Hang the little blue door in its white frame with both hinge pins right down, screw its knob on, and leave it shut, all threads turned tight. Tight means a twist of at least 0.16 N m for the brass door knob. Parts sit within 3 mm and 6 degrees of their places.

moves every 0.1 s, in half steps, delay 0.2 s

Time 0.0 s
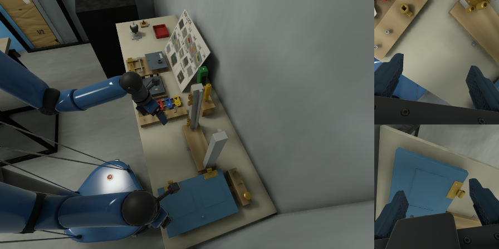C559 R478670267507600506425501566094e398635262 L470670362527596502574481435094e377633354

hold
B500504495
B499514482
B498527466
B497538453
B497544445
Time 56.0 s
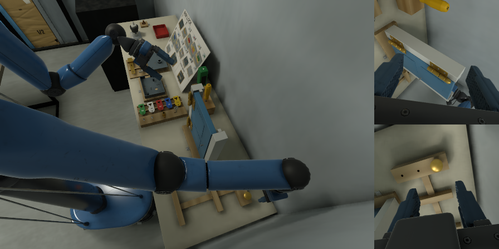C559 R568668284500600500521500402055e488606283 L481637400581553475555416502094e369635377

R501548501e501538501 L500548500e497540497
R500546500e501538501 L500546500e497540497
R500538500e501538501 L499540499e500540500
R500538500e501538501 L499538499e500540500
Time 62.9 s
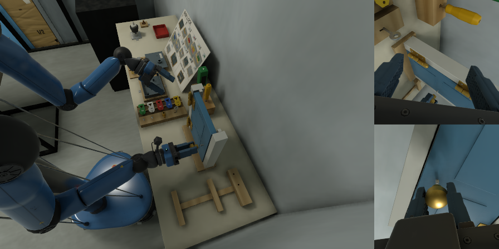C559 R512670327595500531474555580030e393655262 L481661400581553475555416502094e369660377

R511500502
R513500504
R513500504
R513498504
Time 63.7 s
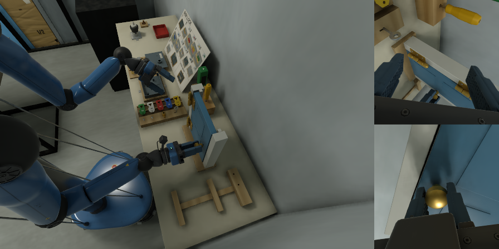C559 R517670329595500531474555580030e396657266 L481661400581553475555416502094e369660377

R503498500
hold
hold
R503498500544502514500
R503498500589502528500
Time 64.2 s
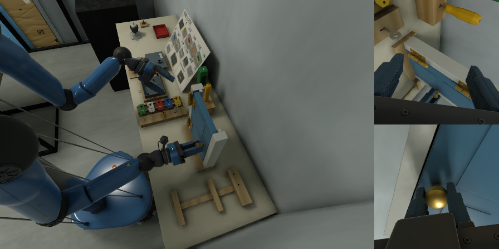C559 R518670329595499532473554580030e397657267 L481661400581553475555416502094e369660377

R503498500602502531500
R503498500602504531500
R504498498603504533500
R504498498603504533500
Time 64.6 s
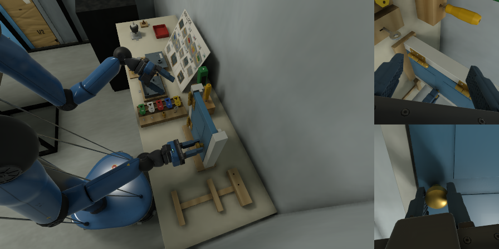C559 R518670329595499531469503595030e397657266 L481661400581553475555416502094e369660377

R504498498603504533500
R503500500603504533500
R503500500605504534500
R503500500605502534500
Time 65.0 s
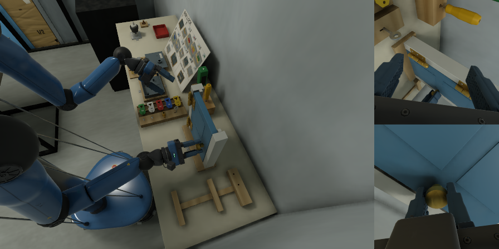C559 R518671329596500529479429567030e398657266 L481661400581553475555416502094e369660377

R503500500603502533500
R503500500603504533500
R503500500603504533500
R503500500603502533500
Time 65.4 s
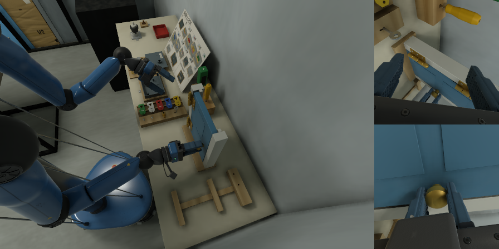C559 R518671329596502529503400495030e398657266 L481661400581553475555416502094e369660377

R503500500605502531500
R503500500605502531500
R503500500605502531500
R503500500603502533500
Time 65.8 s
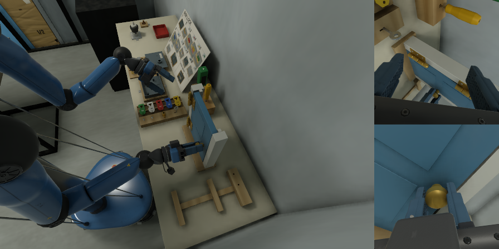C559 R518671329596504529525436427030e398657266 L481661400581553475555416502094e369660377

R503500500603504533500
R503500500605504534500
R503498500603504533500
R503498500603504533500
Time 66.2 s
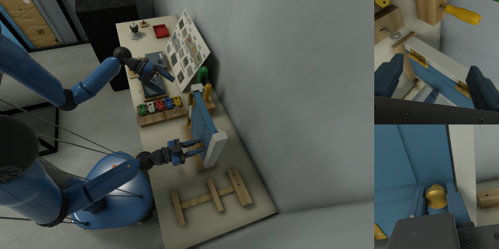C559 R518671329595504531531514406030e397657266 L481661400581553475555416502094e369660377

R503498500602504531500
R503500500595504530510
R503500500559502519508
R503500500521502506500
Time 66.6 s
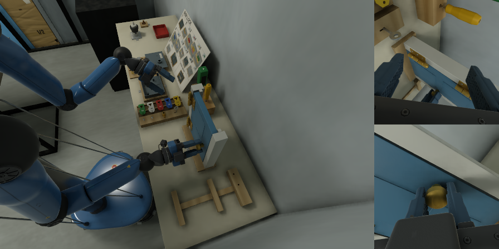C559 R518671329594503533517582446030e397657267 L481661400581553475555416502094e369660377

hold
hold
hold
R499500499496500499500
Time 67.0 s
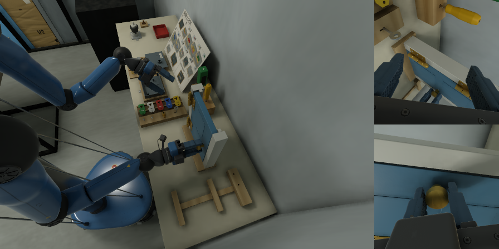C559 R518671329595502532509595469039e397657267 L481661400581553475555416502094e369660377

R499500499461498489500
R499500499421498476500
R500500500401500469500
R500500500397500467500
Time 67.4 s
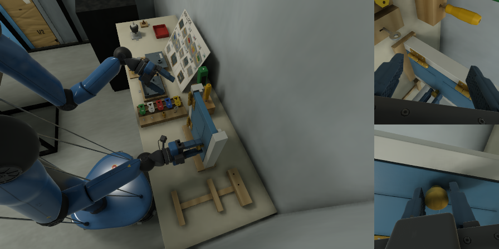C559 R519671329595502533512590458038e397657267 L481661400581553475555416502094e369660377

R500498500395498466500
R500498500391498465500
R500500497388500465500
R499500499388500465500
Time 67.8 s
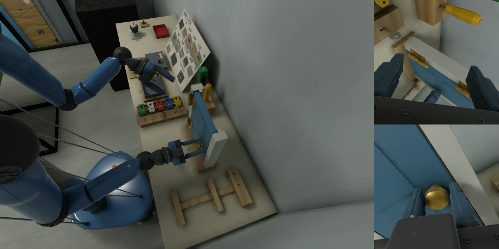C559 R518671329595503531529529409038e397657267 L481661400581553475555416502094e369660377

R500498500390498463500
R500498500391498465500
R500500500390498466500
R500500500388498465500
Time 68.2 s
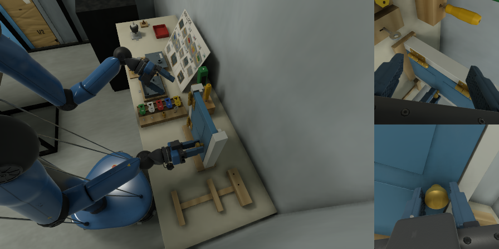C559 R518671329596503529525443422038e398657266 L481661400581553475555416502094e369660377

R500498500390498463500
R500498500391498465500
R500500500390498466500
R500500500388498465500
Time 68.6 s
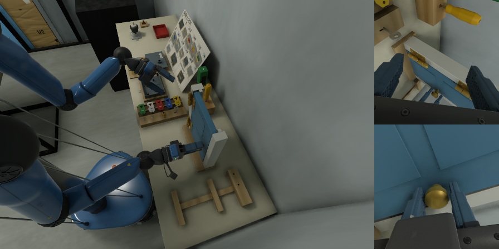C559 R518671329596501529503400494038e398657266 L481661400581553475555416502094e369660377

R500500500391498465500
R500500500391500465500
R500498500390500466500
R500498500390498466500
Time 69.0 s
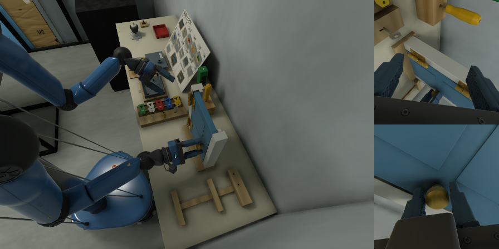C559 R519671329595501530478432570038e398657267 L481661400581553475555416502094e369660377

R500500500388498465500
R500500500388498465500
R499498501390498466500
R500500500390500466500
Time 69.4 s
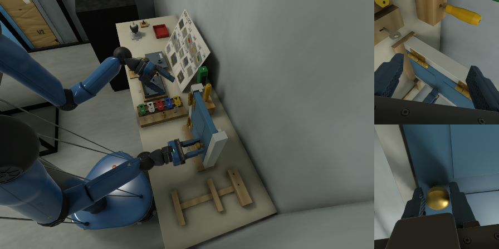C559 R519671329595501530470515594038e398657267 L481661400581553475555416502094e369660377

R500500500390500466500
R500500500388498465461
R499500499418498473500
R499500499466500490500
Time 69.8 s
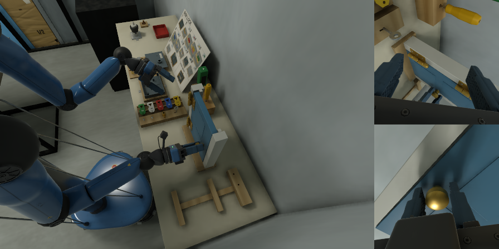C559 R519671329595501530484586548038e398657266 L481661400581553475555416502094e369660377

hold
R500498500500500500500
hold
hold
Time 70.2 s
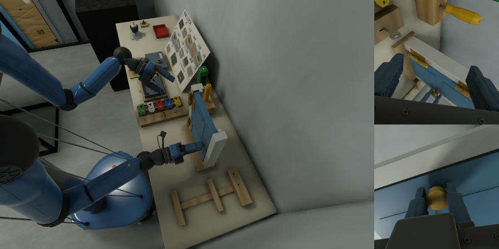C559 R518671329595502530494599513031e397657266 L481661400581553475555416502094e369660377

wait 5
R500498500547500514500
R500498500596502529500
R500496500609502533500
R501496501609502533500
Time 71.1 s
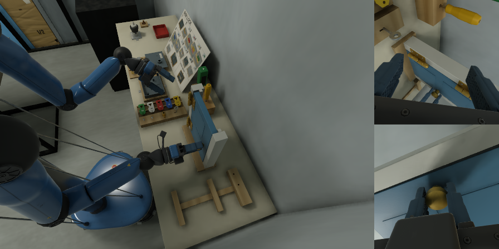C559 R518671329595502530490596527030e397657266 L481661400581553475555416502094e369660377

R503496500610502534500
R503496500610504534500
R501496499610504534500
R501496499610504534500
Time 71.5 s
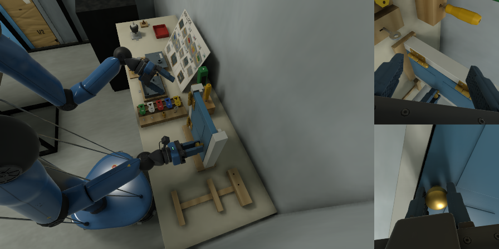C559 R518671329595502531470538588030e397657267 L481661400581553475555416502094e369660377

R501496499610504534500
R501496499612504535500
R501496499612504535500
R501498499612504535500
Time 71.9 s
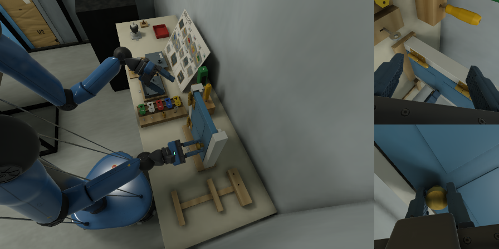C559 R518671329595502532473452584030e397657267 L481661400581553475555416502094e369660377

R501498499610504537500
R501498499609504535500
R501500499610504537500
R501500499612502535500
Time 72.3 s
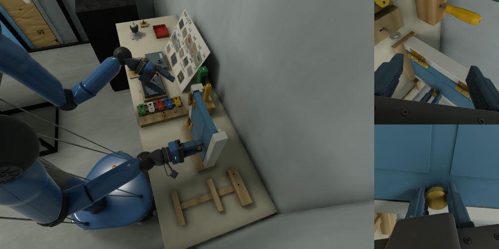C559 R518670329595501531496401517030e397657266 L481661400581553475555416502094e369660377

R501500499610502534500
R501500499610502534500
R501498499612502535500
R501498499610504534500
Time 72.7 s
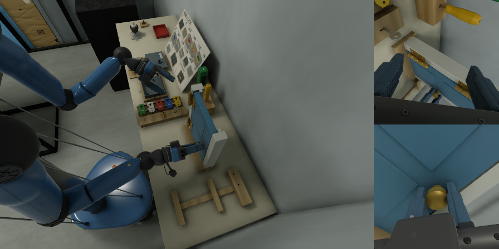C559 R519670329595501531521425438030e397657267 L481661400581553475555416502094e369660377

R501498499610504534500
R503500500610504534500
R503500500612504535500
R501500499609502535500
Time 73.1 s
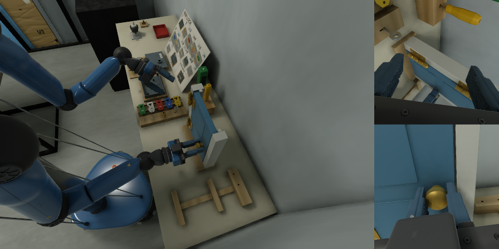C559 R518670329595501531531504405030e397657267 L481661400581553475555416502094e369660377

R501500499609502535500
R500498500603504533510
R500498500563504520508
R503498500521502506500
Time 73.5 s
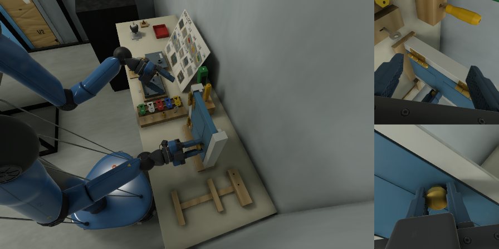C559 R519670329595501531518580443030e397657267 L481661400581553475555416502094e369660377

R500500500
R499502499491500498500
R500502500451500485500
R500500500411498472500
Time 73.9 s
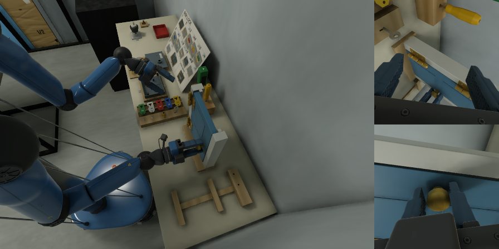C559 R519670329595501530509595469038e398657267 L481661400581553475555416502094e369660377

R500500500393498466500
R499500499390500466500
R500500500388500465500
R500500500388498465500
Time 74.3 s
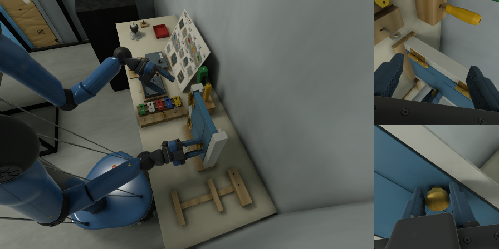C559 R519670329595501530524560423038e398657267 L481661400581553475555416502094e369660377

R500500500390498466500
R500498500390498466500
R500498500390500466500
R499500499390500463500
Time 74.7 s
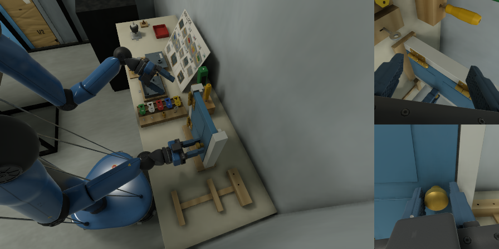C559 R519670329595501530530474408038e398657267 L481661400581553475555416502094e369660377

R500500500390498463500
R500500500390498466500
R500500500390500466500
R500500500390500466500
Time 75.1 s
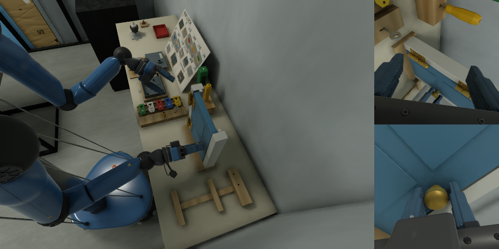C559 R519670329595501530513408462038e398657267 L481661400581553475555416502094e369660377

R500498500388498465500
R500498500390498463500
R500500500391498465500
R500500500390498466500
